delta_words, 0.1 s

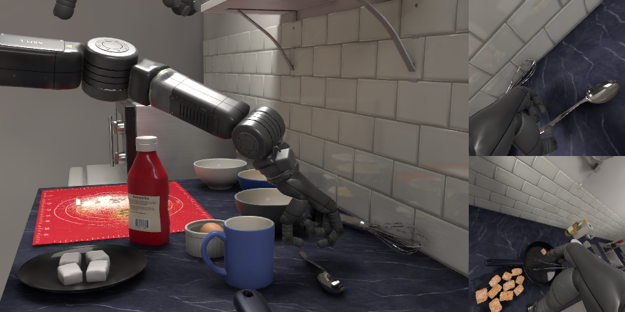R -95 -54 457, 0 100 0, 94 0 -34, 96, tips 15 -12 123, 21 106 124, 4 106 125, -13 107 122, -28 104 102. L 129 310 860, -8 100 -1, -98 -8 -19, 12, tips 17 -28 106, 17 -66 108, 6 -43 74, -10 -40 66, -21 -39 60. Camera 1234, 0 17 99, 100 0 0

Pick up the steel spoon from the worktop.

R right 0 L right 4 down 4 away 3 cw 1 tipright 1 open 1t500500500i500500500m500499500r500500500l500500500
